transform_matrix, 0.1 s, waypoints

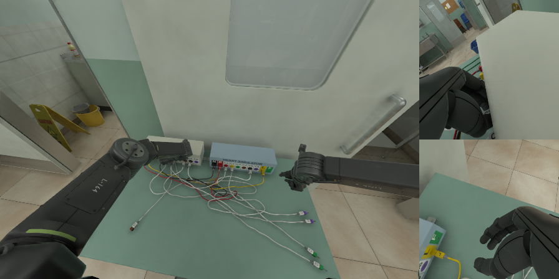R 431 -310 173, 49 35 -80, -22 -84 -50, 19, tips 13 23 104, 20 55 106, 5 55 105, -8 34 55, -18 33 50. L 606 243 43, 20 15 -97, -3 -99 -16, 6, tips 10 -30 103, 20 -48 105, 5 -50 105, -8 -36 47, -19 -35 43. Base. Camera 132 0 694, 70 0 -71, 1 -100 0
right matrix: 0.846 -0.219 0.486 0.431 -0.419 -0.837 0.351 -0.310 0.330 -0.501 -0.800 0.173; gripper: 0.019; thumb: 0.013 0.023 0.104; index: 0.020 0.055 0.106; middle: 0.005 0.055 0.105; ring: -0.008 0.034 0.055; little: -0.018 0.033 0.050
left matrix: 0.980 -0.030 0.196 0.606 -0.061 -0.986 0.154 0.243 0.188 -0.163 -0.968 0.043; gripper: 0.006; thumb: 0.010 -0.030 0.103; index: 0.020 -0.048 0.105; middle: 0.005 -0.050 0.105; ring: -0.008 -0.036 0.047; little: -0.019 -0.035 0.043
base: 0.000 0.000 0.000

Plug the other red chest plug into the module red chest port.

right matrix: 0.849 -0.217 0.482 0.433 -0.414 -0.840 0.351 -0.311 0.329 -0.498 -0.803 0.172; gripper: 0.020; thumb: 0.012 0.023 0.104; middle: 0.006 0.056 0.105; ring: -0.009 0.034 0.054; little: -0.018 0.033 0.048
left matrix: 0.979 -0.039 0.202 0.615 -0.070 -0.986 0.152 0.240 0.193 -0.163 -0.967 0.042; gripper: 0.000; thumb: 0.020 -0.071 0.074; index: 0.015 -0.025 0.092; middle: 0.004 -0.026 0.090; ring: -0.008 -0.037 0.047
